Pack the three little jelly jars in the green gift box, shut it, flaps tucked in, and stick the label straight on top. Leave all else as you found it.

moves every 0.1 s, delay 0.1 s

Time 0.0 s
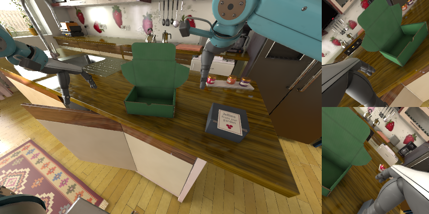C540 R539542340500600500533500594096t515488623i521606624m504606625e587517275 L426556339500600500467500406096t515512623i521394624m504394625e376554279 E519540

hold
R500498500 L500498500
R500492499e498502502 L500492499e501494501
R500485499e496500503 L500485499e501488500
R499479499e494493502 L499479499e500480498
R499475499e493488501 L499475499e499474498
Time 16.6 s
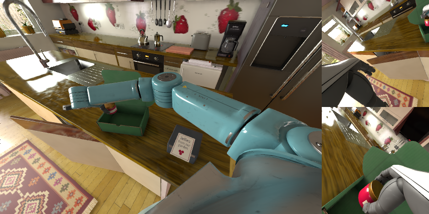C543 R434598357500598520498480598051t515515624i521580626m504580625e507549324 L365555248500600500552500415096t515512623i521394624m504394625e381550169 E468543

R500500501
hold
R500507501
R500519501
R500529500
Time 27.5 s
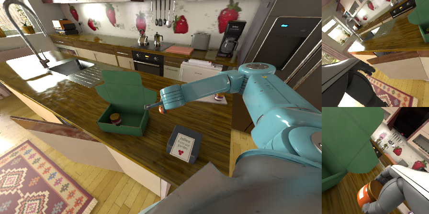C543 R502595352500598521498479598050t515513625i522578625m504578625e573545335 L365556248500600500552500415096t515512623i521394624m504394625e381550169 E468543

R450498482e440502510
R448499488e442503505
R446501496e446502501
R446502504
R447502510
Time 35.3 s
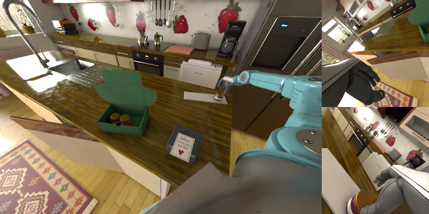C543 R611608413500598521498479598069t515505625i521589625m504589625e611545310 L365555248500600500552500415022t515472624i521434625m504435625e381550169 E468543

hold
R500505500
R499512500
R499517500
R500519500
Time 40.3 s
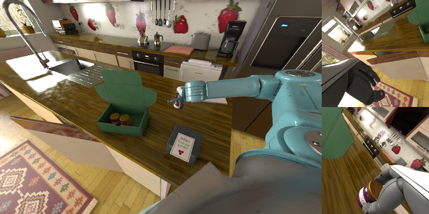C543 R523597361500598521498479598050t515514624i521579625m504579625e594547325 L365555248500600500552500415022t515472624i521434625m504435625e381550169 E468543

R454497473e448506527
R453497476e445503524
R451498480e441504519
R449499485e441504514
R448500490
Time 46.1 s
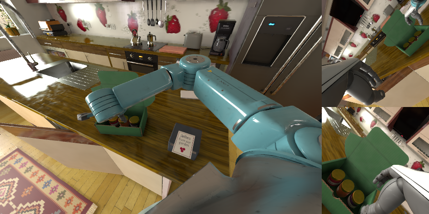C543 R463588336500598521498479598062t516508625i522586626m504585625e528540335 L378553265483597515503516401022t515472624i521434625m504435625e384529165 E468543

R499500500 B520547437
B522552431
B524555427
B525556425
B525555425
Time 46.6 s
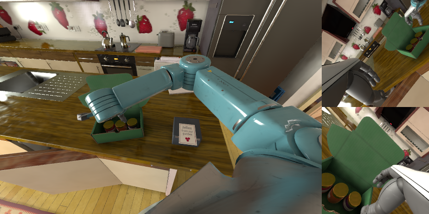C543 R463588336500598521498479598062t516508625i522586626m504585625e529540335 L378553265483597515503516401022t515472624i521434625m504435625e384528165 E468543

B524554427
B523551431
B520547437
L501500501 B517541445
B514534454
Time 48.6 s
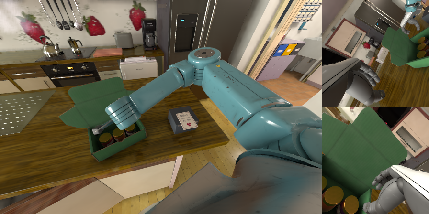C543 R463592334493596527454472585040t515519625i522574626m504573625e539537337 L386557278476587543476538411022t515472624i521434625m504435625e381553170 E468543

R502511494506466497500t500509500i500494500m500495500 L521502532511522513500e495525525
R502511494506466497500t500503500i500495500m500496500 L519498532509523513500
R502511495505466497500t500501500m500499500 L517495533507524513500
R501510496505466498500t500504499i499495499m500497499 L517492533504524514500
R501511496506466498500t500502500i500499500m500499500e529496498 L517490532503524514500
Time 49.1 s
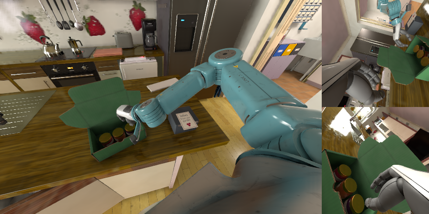C543 R463598331480593529412469537024t515527624i521565626m504566625e558537338 L396555296481573565433538437022t515472624i521434625m504435625e378565191 E468543

R502511495506466497500 L517489531503524514500
R501510495505465497500 L517489531503524515500
R501511495505465497500 L517490531503524515500
R501512495505467498500 L518491531503524514500
R500514494505470498500 L519492531503524514500
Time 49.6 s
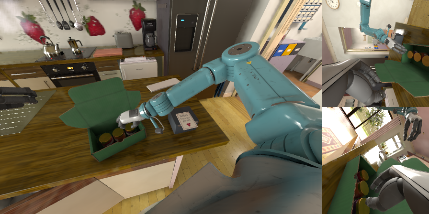C543 R464605328467592523407473474023t515528625i521565626m504566625e563531337 L407550313494566575405518476022t515472624i521434625m504435625e380565219 E468543

R499516494504475498500 L520493531503523515500
R499511495502485498500 L521494531502523514500
L522495531502522514500
L523496530503522514500
L523498528503522513500
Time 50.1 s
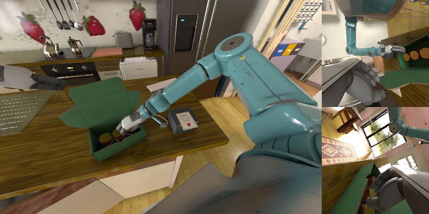C543 R463609326465592518415477452023t515528625i521565626m504566625e558528337 L419547330510563577402493519022t515472624i521434625m504435625e389554244 E468543

L524499528503521513500
L525500529503521513500
L526502529502521513500
L525502526502520513500
L516501516502512508500
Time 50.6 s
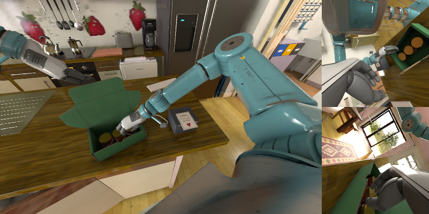C543 R463609326465592518415477452023t515528625i521565626m504566625e558528337 L433547344526564572422470555022t515472624i521434625m504435625e408537263 E468543

L505501505
hold
hold
R500504499 L500510500500500500500
R499509498 L501520500
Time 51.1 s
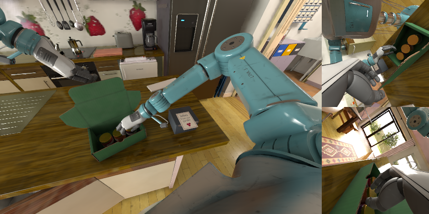C543 R463610326465592518415477452023t515528625i521565626m504566625e558529337 L435549346527564572425468557022t515472624i521434625m504435625e410537265 E468543

R498511497 L499525500
R498509497 L498523499t500497500i500502500m500503500
R499506498 L500515498501500501500t500495500i500504500m500505500
L502505497502501502500i500504500m500505500
L502501498502501502500t500496500i500504500m500505500
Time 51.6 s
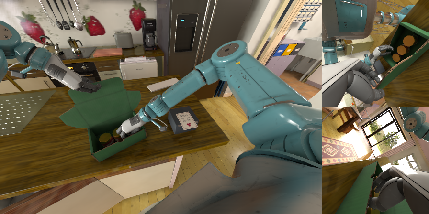C543 R463613325465592518415477452023t515528625i521565626m504566625e557533338 L435558345526564572425466557014t516468624i521438625m504439625e407545263 E468543

Lt500497500i500504500m500505500
L500500500t500497500i500505500m500505500
Lt500496500i500505500m500506500
Li500505500m500503500
L501500499501501501500t500501500i500505500m500500499
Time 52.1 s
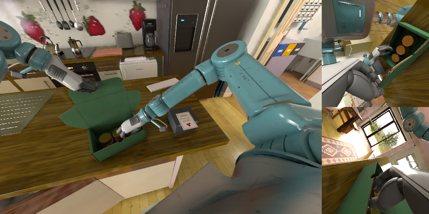C543 R463613325465592518415477452023t515528625i521565626m504566625e557533338 L435558345526563573426465557005t516465625i521444625m504445626e407545263 E468543

L504503494507503506500i500505500
L507507487513505511500t500493498i500503499m500504499e479517483
L509510483515507514500t501484495i499505497m500506498e478519480
L510512484515507516500t502479493i499507496m500507497
L508516486515507517500t502482494m500505498
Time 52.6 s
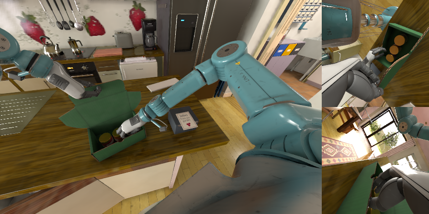C543 R463613325465592518415477452023t515528625i521565626m504566625e557533338 L439560339522551583441439553001t515464624i520448625m504448625e398553256 E468543

L507519488515506517500
L506523490514506517500t503484495
L504525492514505517500i500505498m500502499
L503525495514504518500
L502525497514503518500
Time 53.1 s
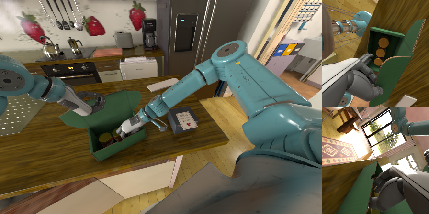C543 R463613325465592518415477452023t515528625i521565626m504566625e557533338 L442568334518532593469412536000t514463624i521449624m504448625e393561247 E468543

L501525499515502517500m501505497
L500524501516502515500
L498524503517501513500
L497524505517500512500
L496523507518499512500
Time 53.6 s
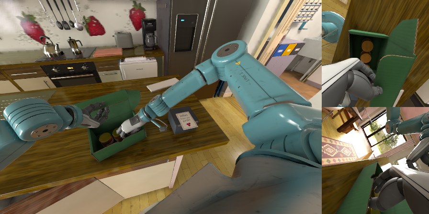C543 R463613325465592518415477452023t515528625i521565626m504566625e557533338 L441579334515506599496400506000t514462624i521449624m504446626e391570239 E468543

L495520508516500511500t503489496i500503498m500506497
L499510503505500504500t501496499i500501500m500503499
L502498497493500496500t500501500i500499500m500500499
L504490494488500492500t501501500i500499500m500499499
L505488494486500492500t501501500i500498500m500499499
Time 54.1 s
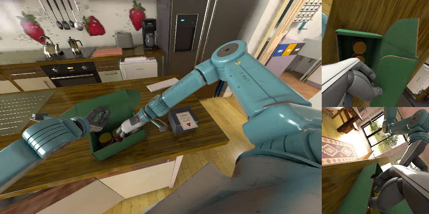C543 R463613325465592518415477452023t515528625i521565626m504566625e557533338 L441580334515501599498400502003t513465624i521449624m504445625e391572237 E468543

L505483494485499490500t501501500i500497500m500498500
R500498501 L504479494483499488500t500504499i500493500m500493500
R502487503 L505477493483499487500t501508500i500489501m500491500
R506475506501498501500 L506475492484499486500t501509500
R516471509505491504500 L508474488487499487500t501506500i500494501m500496500
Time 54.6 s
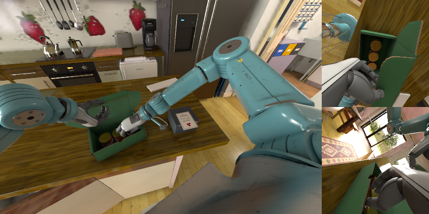C543 R464608326464591518416477451023t515528625i521565626m504566625e559527337 L444570329516527595477408530021t515473624i521438625m504436625e391562244 E468543

R526473511508484506500 L507477483489498487500t501500500
R532477513511479507500 L495495475489495485500t500497500
R532480517513477509500t500501500i500499500m500499500e535497491 L479515467488493482500i500499500
R526483526513475509500e530512495 L468526465487492480500
R521487537513475509500t500501500e520521499 L463527469486491480500t500498500i500501500m500501500
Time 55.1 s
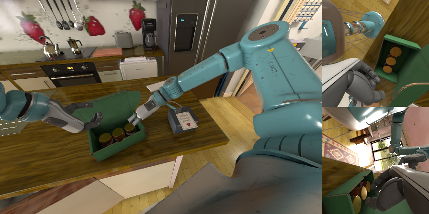C543 R478595335444581518444479420022t515528625i521564626m504565625e575523333 L438571315518542589448428545022t515472624i521435625m504435625e385565233 E468543

R516492547513477508500e504528505 L459527477485491479500t500497500i500502500
R511495554512479507500e490529509 L455526485484491478500t500499500i500501500
R505498556510481506500 L451523495485491479500t500496499i500502499m500502499
R501499553509483506500 L450520504486491480500t500501500i500499500m500501500
R498499545508486505500 L458515510489493484500
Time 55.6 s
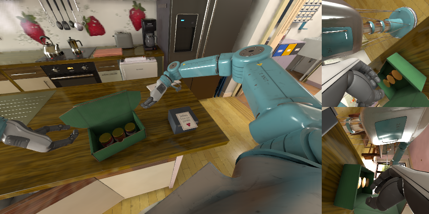C543 R483592361428569509481492402021t515529625i521564626m504565625e568536337 L414585308524558578419468548017t515469624i521437625m504436625e382571219 E468543

R498500536506489504500 L467509513492495489500t500502501m500499501
R498500531505491504500 L472507513493496492500
R498500524504494503500 L472507514493495492500
R498500512503497501500 L469507516494495491500
L467507518494495490500
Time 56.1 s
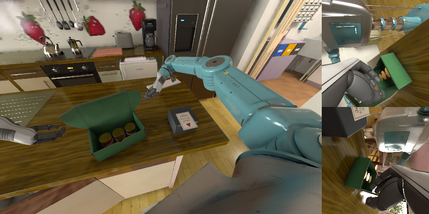C543 R482591375423564503496500400021t515529625i521564626m504565625e549543338 L398590315529563572411491544020t515471625i521436625m504436626e385568230 E468543

L475505515494496492500
L488503508
L496501502
hold
hold
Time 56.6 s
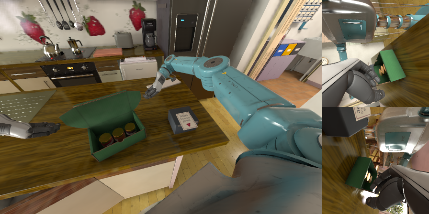C543 R482591375424564503496500400021t515529625i521564626m504565625e548543338 L391591319532564570409500542020t515471625i521436625m504436626e388564238 E468543

R491500494500499501500t500502500i500499500m500499500 L511500505500501500500t500499500i500501501m500501500
R482500487500497502500 L521501511501502499500
R477500484500496502500t500501500 L526501513502503499500i500501500
R479501484500497502500t500503500i500496500m500497500 L524500512502502499500t500496500i500504500m500503500
R488501488500501502500t500506500i500494500m500495500 L516500506502499499500t500494500i500507500m500506500
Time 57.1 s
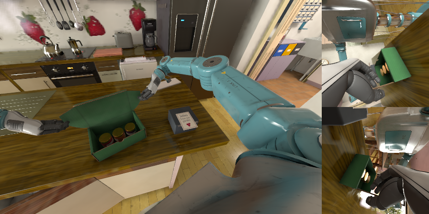C543 R473591369422562500500500400017t516531625i521562626m504563625e547543338 L400591324535562570410500544017t515469625i521437626m504437626e390566241 E468543

R498500493500505502500i500494500m500495500 L508501499502496499500t500494500
Rt500506500i500493500m500495500 L502500496501496500500t500494500i500507500m500506500
R501500498t500501500i500493500m500494500 Lt500499499i500507499m500501499
R500500500t500502499i500497499m500499499 Lt500494498i500504498m500503498
Rt501512496i499494497m500496498 Lt501484495i499508496m500506497
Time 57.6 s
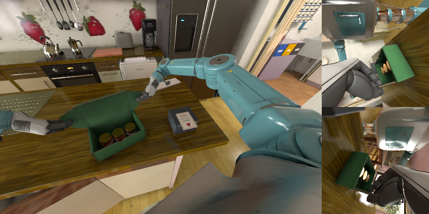C543 R473591367421561503496500400006t515534625i521553626m504558626e552541338 L402591324532561572409500540005t515465625i521448625m504441626e389570237 E468543

Rt502522491i499490494m500494496 Lt503476491i499512494m501509496
Rt503526489i498486493m500491496 Lt503475490i499514494m501511495
Rt502523490m501490495 Li499515493m501512495
Ri499485493
hold
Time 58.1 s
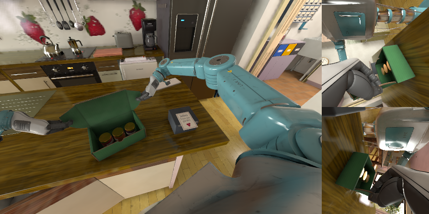C543 R473592367421561503496500400000t514539624i517552624m505556625e552542338 L402591324532561572409500541000t514461624i517448624m505444625e389570237 E468543

Rm500492496
L501499500
R501498501
hold
R500499500
L500500499
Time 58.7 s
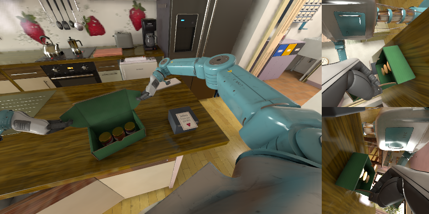C543 R473591367421561503496500400000t513539624i517552624m504556625e552541338 L403591324532561572409500541000t513461624i517449624m505444625e389570237 E468543

hold
R501499499500502500500 L500500499500499500500
R503501494500508502500 L504501495502492499500
R505502488500514504500 L509503490504485499500
R506501483501517505500e547492494 L513502487505483499500
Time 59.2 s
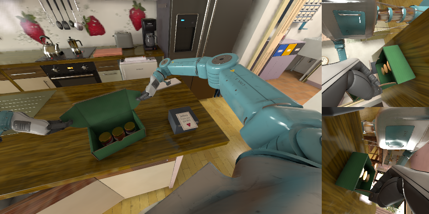C543 R473592366420560509489500401000t513539624i517552624m504556625e562540337 L404592322527560576406500534000t513461624i517449624m505444625e388575229 E468543

R505501481501518505500 L514502488505482499500e493517457
R502502482501519505500 L514503490505482499500
R501502483502518505500 L515503492505482499500
R499502483502518505500 L517503493505483499500
R496502483502518505500 L517503495505483500500
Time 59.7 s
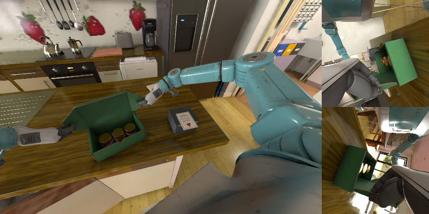C543 R475593358423552537457501410000t513539624i517551624m504556625e581539333 L410592318500553585400499501000t513461624i517449624m505445625e386581209 E468543

R494502483502517505500 L517503497505482500500
R493502484503517504500 L518503499505483500500
R492502485503517504500t505523490i503484493m500494497 L518503501505483501500
R490502486504518504500 L518503503505483501500
R489502487504518504500 L517503505505483501500t506477490i502516493m500506497
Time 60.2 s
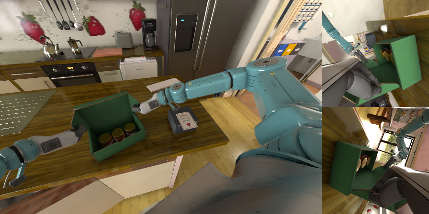C543 R472594351436545563430500429000t514540623i517552624m504554624e584543331 L418593317472545585405499469000t513461624i517449624m505446625e390588204 E468543

R489502488504517504500 L516503506505483502500
R491506488506515504500i503483492m501496498 L514507503506484503500t504478490i500515493
R495510487507512505500 L513513499507486504500i496511495m500504497
R501515488508506505500 L510519494507493505500i496512494
R507521490508500505500 L505523490507500505500i498515492
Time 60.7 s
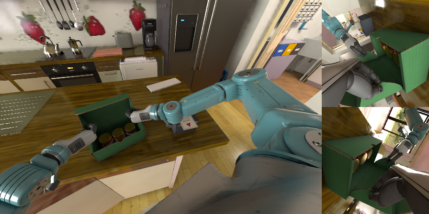C543 R469596344453533582414500450000t515540623i519553625m504554624e578555333 L425596317448533579417501445000t516459623i522447625m504447624e408605204 E468543

R509525492508496505500t502521491i500484492 L501527488507504505500
R509526495507495504500 L500527490506504505500t502480491i500518492
R506519497504496502500i498486493 L499518495503503504500i502519491
Ri494491495 L499508499501501501500
R500505500i495489495 Li500518491m500504499
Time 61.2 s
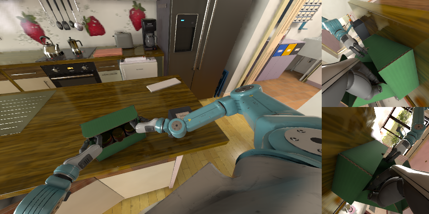C543 R472605341446519582416499445000t516540623i523552625m505553623e582564329 L426605313451519585414500450000t515459623i521447625m504447623e409606193 E468543

Rt503521491i498485493 Li497515493
Rt503520491i499483492 Li496513494
hold
Li499516492
Lt502481492i500516493
